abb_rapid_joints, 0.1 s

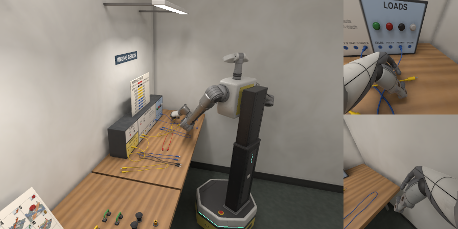R joints -20 59 -5 136 22 -52 92, 482 -397 184, 35 49 -80, 82 -58 0, 12, tips 16 31 123, 18 71 124, 7 47 80, -11 43 71. L joints 34 10 -52 75 -13 -62 119, 723 -13 37, 38 -47 -80, -77 -63 0, 12, tips 16 -30 122, 18 -71 123, 6 -47 80, -11 -43 71. Torso joints 804. Base. Camera -786 1504 932, 67 -65 -37, -69 -72 2
T_ROB_R: MoveAbsJ [-19.7,59.3,-4.6,136.0,22.0,-52.3,92.5], vmax, fine, tool0;
T_ROB_R: g_MoveTo 12.0;
T_ROB_R: Set_thumb [16.4,30.8,122.6];
T_ROB_R: Set_index [18.0,70.7,123.6];
T_ROB_R: Set_middle [6.9,47.2,79.8];
T_ROB_R: Set_ring [-10.7,43.3,71.2];
T_ROB_L: MoveAbsJ [33.6,9.9,-52.0,75.3,-13.5,-61.9,119.5], vmax, fine, tool0;
T_ROB_L: g_MoveTo 12.2;
T_ROB_L: Set_thumb [16.4,-30.5,122.1];
T_ROB_L: Set_index [17.9,-71.1,123.1];
T_ROB_L: Set_middle [6.5,-46.5,79.8];
T_ROB_L: Set_ring [-10.6,-43.3,70.9];
Set_torso [804.1];
Set_base [0.0,0.0,0.0];

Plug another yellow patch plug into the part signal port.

T_ROB_R: MoveAbsJ [-19.6,59.3,-4.7,135.9,22.1,-52.2,92.5], vmax, fine, tool0;
T_ROB_R: g_MoveTo 12.3;
T_ROB_R: Set_thumb [16.5,30.4,122.6];
T_ROB_R: Set_index [18.0,70.5,123.5];
T_ROB_R: Set_middle [6.9,47.3,80.0];
T_ROB_R: Set_ring [-10.7,43.3,70.8];
T_ROB_L: MoveAbsJ [34.7,9.3,-52.0,73.2,-12.9,-60.7,119.3], vmax, fine, tool0;
T_ROB_L: g_MoveTo 12.7;
T_ROB_L: Set_thumb [16.5,-30.3,122.1];
T_ROB_L: Set_index [17.9,-70.8,123.0];
T_ROB_L: Set_middle [6.2,-46.9,79.5];
T_ROB_L: Set_ring [-10.6,-43.4,70.5];
